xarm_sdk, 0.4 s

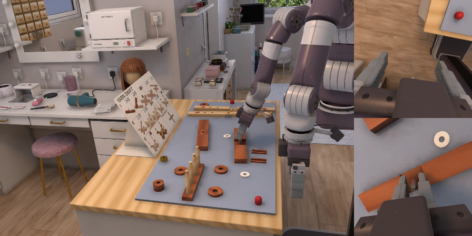R 396 16 65, 37 -6 -93, -16 -99 0, 23. L 204 518 194, 0 0 -100, 0 -100 0, 94. Base. Camera 269 1273 703, 28 -88 -40, -96 -27 -8
right.set_servo_cartesian([395.6, 16.1, 65.1, -179.8, -21.7, -9.0])
right.set_gripper_position(207)
left.set_servo_cartesian([203.6, 517.7, 193.9, 179.9, 0.1, 0.0])
left.set_gripper_position(850)
base.move(0.0, 0.0, 0.0)

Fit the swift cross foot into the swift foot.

right.set_servo_cartesian([399.0, 13.3, 116.1, -179.7, -21.4, -10.5])
left.set_servo_cartesian([203.4, 517.7, 194.0, 179.9, 0.0, 0.0])
base.move(0.0, 0.1, 0.0)
